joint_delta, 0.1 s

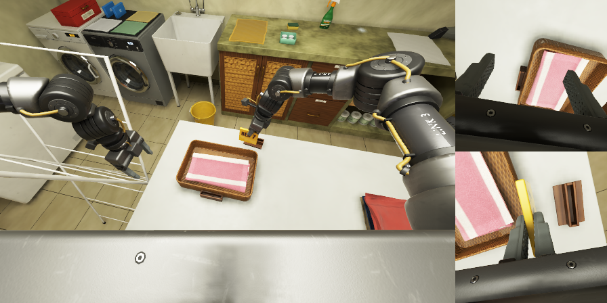R joints 87 17 -113 78 -51 3 -97, 601 -106 190, 10 24 -97, 94 -35 1, 9. L joints 98 53 -115 127 -66 -3 59, 399 304 262, -3 -13 -99, 98 -21 0, 90. Torso joints 909. Base. Head 0 58. Camera 119 0 790, 53 0 -85, 0 -100 0

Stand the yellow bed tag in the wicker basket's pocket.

R496497510579495455549498 L499499500500500499500500 B500500500
